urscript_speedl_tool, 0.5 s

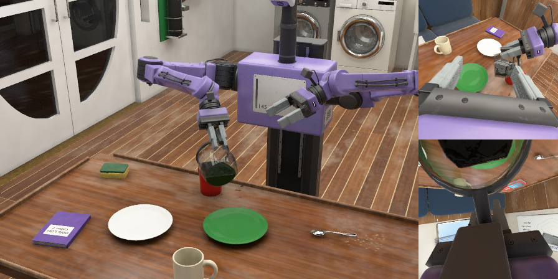R 22 668 1433, 21 61 -76, 96 2 28, 20. L 193 567 1409, -88 42 -23, -23 4 97, 94. Camera 897, -1 41 91, 100 2 0

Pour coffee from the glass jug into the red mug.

speedl(in_tool([0.002, 0.000, -0.004, 0.00, -0.02, 0.00]), a=5) # right
rq_move(254) # right
speedl(in_tool([0.000, 0.000, 0.000, 0.00, 0.00, 0.00]), a=5) # left
rq_move(0) # left
